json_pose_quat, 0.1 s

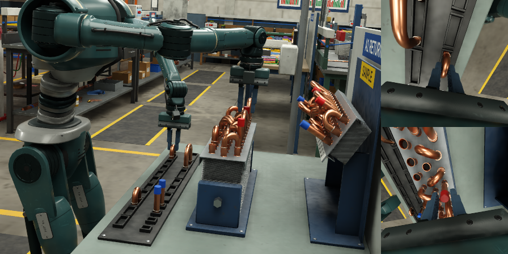R 537 54 258, -1 0 -100, 100 0 -1, 25. L 270 340 44, 0 -1 -100, -100 0 0, 15. Base. Camera 626 -1542 536, -15 97 -21, 98 17 6
{"right": {"position": [0.537, 0.054, 0.258], "rotation": [0.003, -0.706, -0.708, 0.003], "gripper": 0.025}, "left": {"position": [0.270, 0.340, 0.044], "rotation": [0.003, 0.707, -0.707, 0.001], "gripper": 0.015}, "base": [0.000, 0.000, 0.000]}

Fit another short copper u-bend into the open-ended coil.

{"right": {"position": [0.529, 0.049, 0.292]}, "left": {"position": [0.274, 0.336, 0.073], "rotation": [0.003, 0.719, -0.695, 0.001], "gripper": 0.000}}
